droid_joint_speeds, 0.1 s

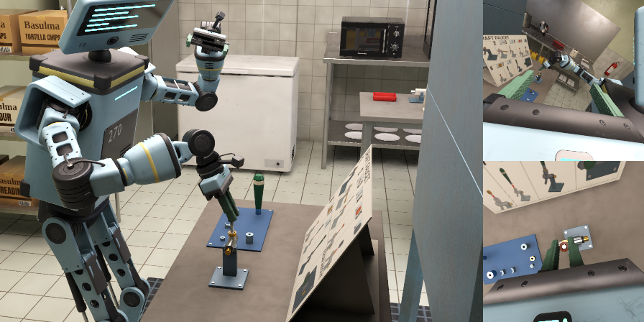R joints 77 57 -57 101 -117 84 37, 551 -352 170, 43 0 -90, 1 -100 0, 18. L joints 68 48 -3 126 -64 67 12, 337 168 506, 21 -97 -12, -94 -23 25, 110. Torso joints 499. Base. Camera 875 -1691 823, -21 92 -35, 98 22 1

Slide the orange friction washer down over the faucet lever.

[-0.03, 0.00, -0.01, 0.00, -0.02, -0.04, 0.01, 1.00, 0.00, 0.00, 0.00, 0.00, 0.00, 0.00, 0.00, 0.00, 0.000, 0.000, 0.000, 0.00]
